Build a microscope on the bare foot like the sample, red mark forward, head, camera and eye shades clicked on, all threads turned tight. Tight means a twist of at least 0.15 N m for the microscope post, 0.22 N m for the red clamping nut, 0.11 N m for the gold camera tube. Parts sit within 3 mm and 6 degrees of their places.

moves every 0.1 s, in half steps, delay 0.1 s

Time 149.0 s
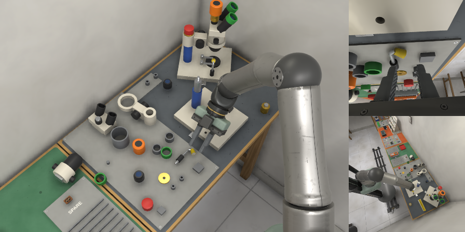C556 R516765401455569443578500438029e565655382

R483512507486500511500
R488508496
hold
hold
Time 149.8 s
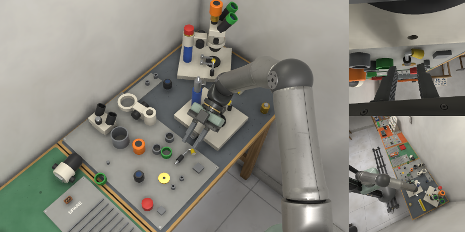C556 R510768401449556435579500438029e565665388

R472526463
R482518478
R492510489
hold
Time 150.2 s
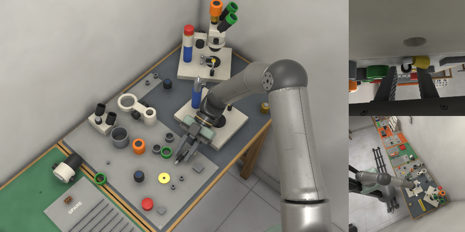C556 R504773394448556435578501438029e562666388

hold
hold
R500500500501500498470
hold
R500500500500500500500
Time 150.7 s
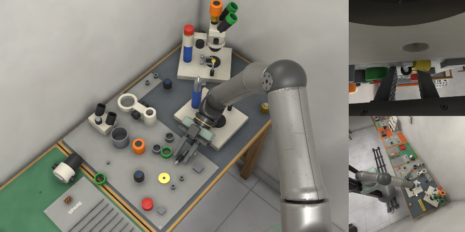C556 R504773393449557436578500438028e562666388

hold
R500496500
R502478501502498501500
R503462504506496501500
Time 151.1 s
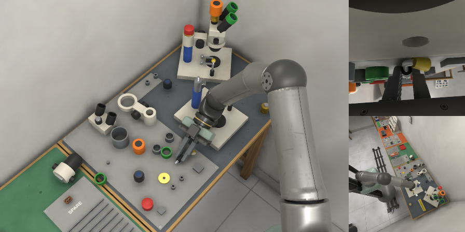C556 R504773393449557436578500438014e562666388

R509468509521486502500
R517484515534476504500
R522492518542470506500
R527496523548466507500
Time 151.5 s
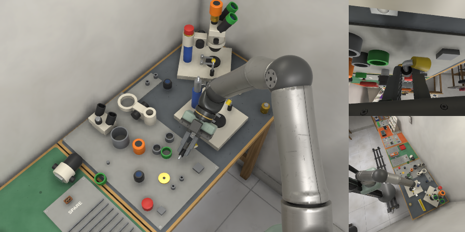C556 R507767396455567441586513450014e562657383

R526496524553464507500
R525496526553466507500
R525494526552466508500
R525494526552464508500
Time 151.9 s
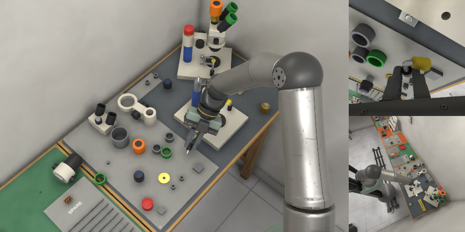C556 R512766401464585461593531483014e563647376

R522494527553464507500
R522492527553466507500
R522490527551466506500
R522490527551466506500
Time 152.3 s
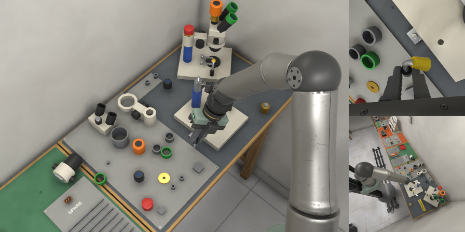C556 R517765407467593488591535522014e567639369

R521490529553464507500
R521490529552464508500
R520488526552466508500
R519488525550466507500
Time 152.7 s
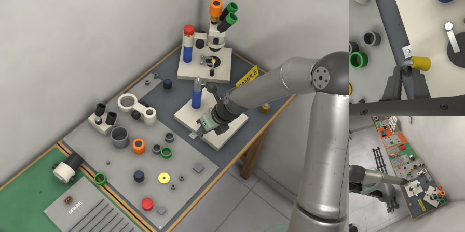C556 R522762413462591515578523558014e577635365

R517488524548468507500
R514492521542472506500
R509504513529480506500
R504520506514490503500
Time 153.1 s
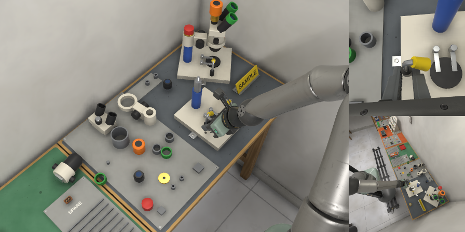C556 R526760417452581535562503578014e595639365

R501518503506496501500
hold
hold
hold
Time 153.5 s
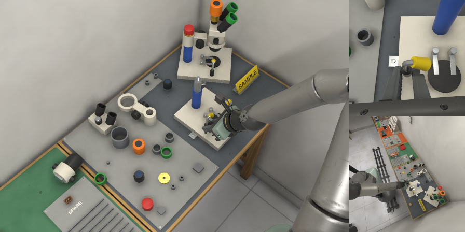C556 R526763418451579537559500581014e599643368

hold
R502504501498502499500
R503510499
R501512498
R501510498
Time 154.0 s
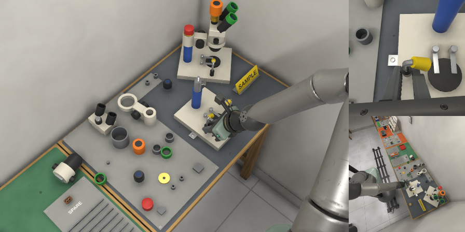C556 R526764418451579537560500580014e599643368

R500510500
R500510500
R500510500
R500510500
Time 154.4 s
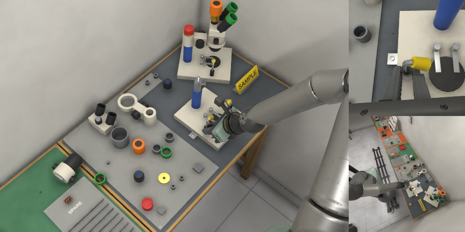C556 R526767418451579537560500580014e599645370

R500510500
R500510500498500499500
R500510500
R500510500
